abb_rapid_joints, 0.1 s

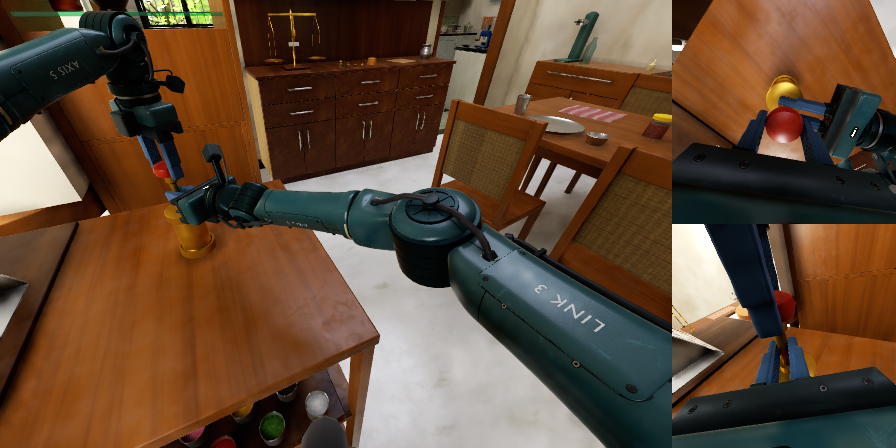R joints 87 -18 -108 41 -106 -4 27, 610 301 147, 49 85 -17, 87 -50 0, 13. L joints 104 29 -91 44 -86 103 -17, 610 303 202, 0 1 -100, -53 -85 -1, 46. Torso joints 299. Base. Camera 116 -3 440, 79 -3 -61, -3 -100 0
T_ROB_R: MoveAbsJ [86.7,-18.1,-108.4,41.1,-105.9,-4.2,26.8], vmax, fine, tool0;
T_ROB_R: g_MoveTo 13.4;
T_ROB_L: MoveAbsJ [104.2,28.6,-91.4,43.7,-85.7,103.0,-16.6], vmax, fine, tool0;
T_ROB_L: g_MoveTo 46.2;
Set_torso [298.6];
Set_base [0.0,0.0,0.0];

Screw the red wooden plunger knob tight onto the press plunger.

T_ROB_R: MoveAbsJ [86.8,-18.2,-108.6,41.1,-106.0,-4.3,26.8], vmax, fine, tool0;
T_ROB_R: g_MoveTo 0.3;
T_ROB_L: MoveAbsJ [103.9,28.8,-90.6,44.1,-86.1,103.0,-43.9], vmax, fine, tool0;
T_ROB_L: g_MoveTo 36.2;
Set_base [-0.1,0.0,0.0];
